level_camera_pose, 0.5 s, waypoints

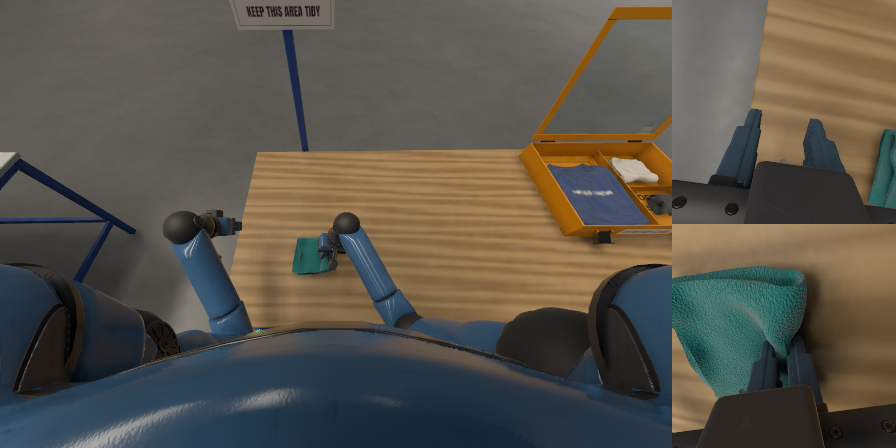R -38 763 311, -31 95 -1, 95 31 4, 12. L -337 627 353, 0 86 50, 100 0 1, 40. Base. Head 0 60. Camera 788, 0 87 50, 100 0 0
R490691328469595499595531504012 L416657338500586550600500501040 B500500500 E500500

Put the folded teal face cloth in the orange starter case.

R488681329482598501598518495007 E500499
